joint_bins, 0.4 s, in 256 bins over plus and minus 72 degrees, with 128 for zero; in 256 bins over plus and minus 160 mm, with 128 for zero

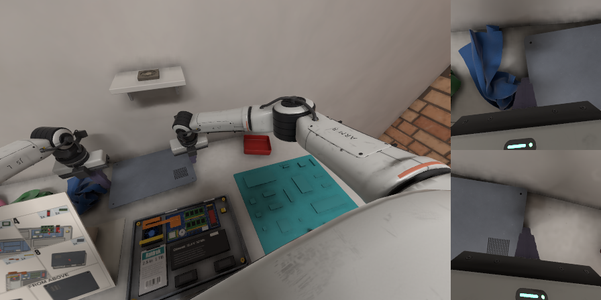R joints 78 13 -98 64 -110 68 60, 607 -82 829, 26 -3 -97, -5 -100 2, 0. L joints 79 26 -96 50 -93 72 -157, 622 261 832, 7 1 -100, -4 -100 -1, 0. Torso joints 400. Base. Head -24 47. Camera 142 -32 1369, 62 -28 -73, -41 -91 0

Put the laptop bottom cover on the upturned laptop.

130 132 129 134 129 131 129 0 131 130 128 134 128 131 132 0 128 128 128 128 128 128
